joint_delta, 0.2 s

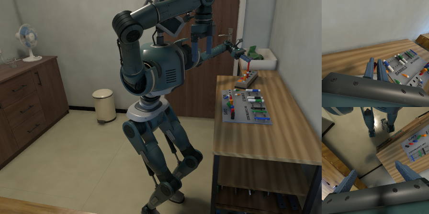R joints 155 32 -111 97 -35 101 -120, 327 -131 1239, 0 0 -100, 0 100 0, 110. L joints 145 121 -105 60 -66 85 -72, 279 721 987, 89 -25 -39, -26 -96 1, 10. Torso joints 353. Base. Camera 738 -977 1486, -53 71 -45, 82 58 -5

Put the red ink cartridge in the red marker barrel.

L509510472488506490472490
